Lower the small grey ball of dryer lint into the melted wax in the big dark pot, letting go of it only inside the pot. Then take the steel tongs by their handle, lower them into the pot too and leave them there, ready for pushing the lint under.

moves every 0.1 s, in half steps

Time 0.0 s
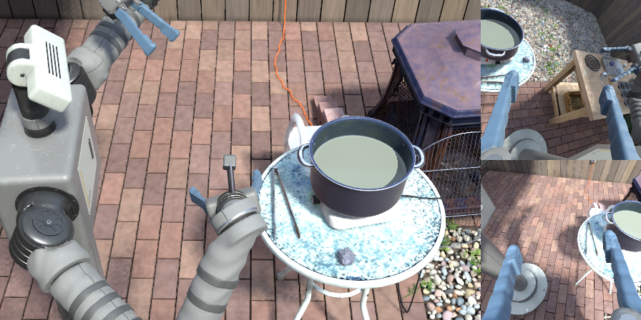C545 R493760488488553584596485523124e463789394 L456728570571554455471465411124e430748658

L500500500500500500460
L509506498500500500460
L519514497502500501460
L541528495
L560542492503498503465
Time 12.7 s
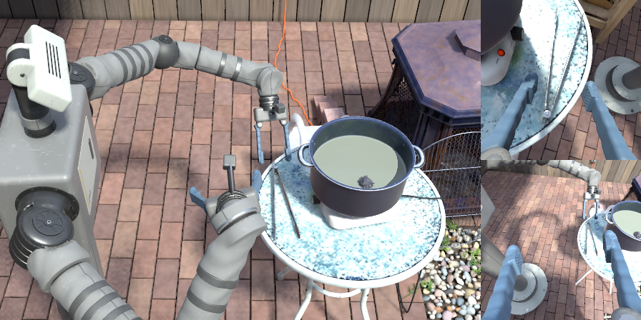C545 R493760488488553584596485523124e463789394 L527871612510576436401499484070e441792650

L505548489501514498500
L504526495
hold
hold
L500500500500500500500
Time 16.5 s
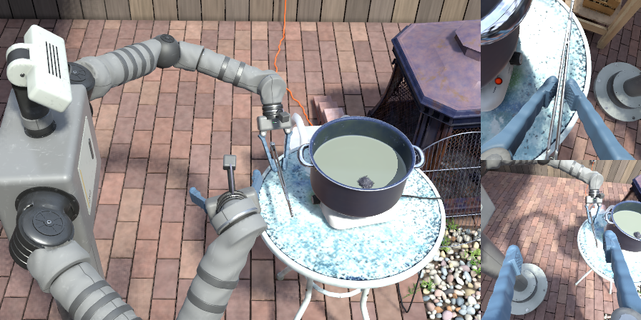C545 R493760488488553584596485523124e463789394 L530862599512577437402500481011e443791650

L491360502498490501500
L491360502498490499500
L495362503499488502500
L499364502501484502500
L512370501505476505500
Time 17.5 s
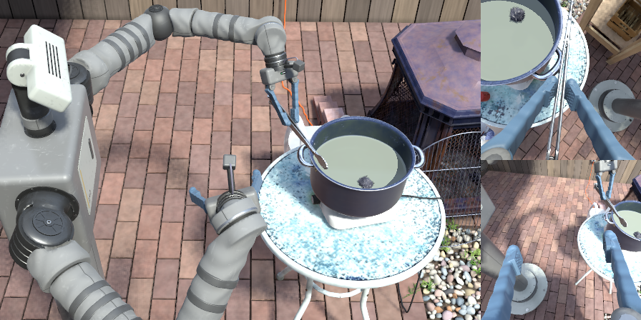C545 R493760488488553584596485523124e463789394 L538818600526585454416496446011e440770655

L560502507518458516500
L560506507518458516500
L559508506518460516500
L559510506519460514500
L561516505518460516500
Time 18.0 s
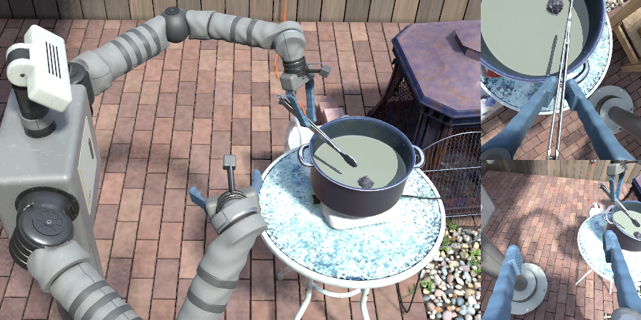C545 R493760488488553584596485523124e463789394 L551819602526593474437496423011e453765645

L563526503518460516500
L567548498518464517500
L567568492518468517500
L560580488515474514500
L550582485511480513500
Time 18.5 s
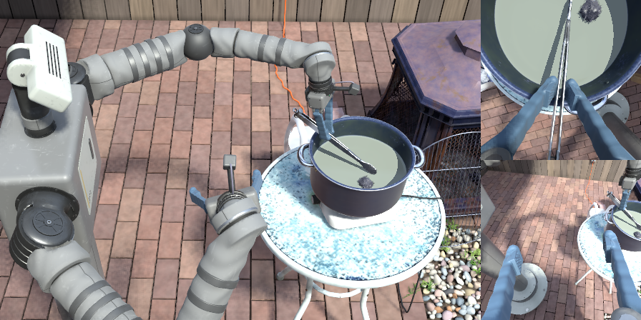C545 R493760488488553584596485523124e463789394 L564832601517598491458499409011e470765625

L541574489508486508500
L532564490504490507500
L523548492503494505500
L516534494503496503500
L509520496
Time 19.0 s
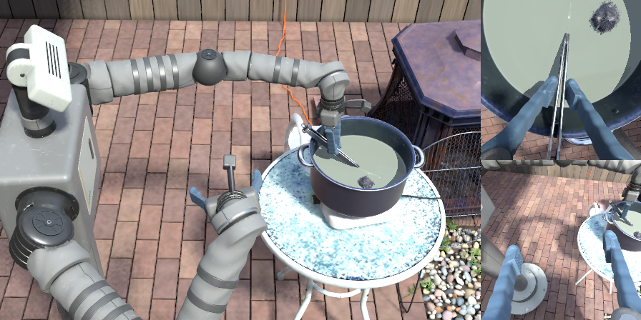C545 R493760488488553584596485523124e463789394 L570843599512599495464500407011e479772605

hold
hold
hold
hold
L500500500500500500512
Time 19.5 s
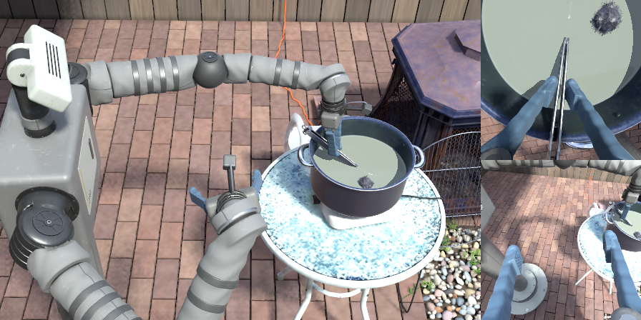C545 R493760488488553584596485523124e463789394 L570844599512599496464500407011e479772604

hold
hold
hold
hold
hold
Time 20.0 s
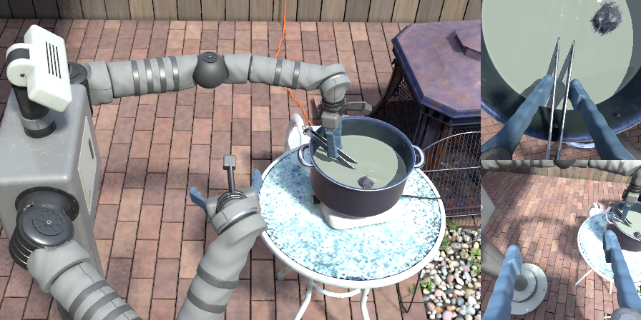C545 R493760488488553584596485523124e463789394 L570844599512599496464500407024e479772603

L500500500500500500509
hold
L500500500
hold
L500500500500500500528
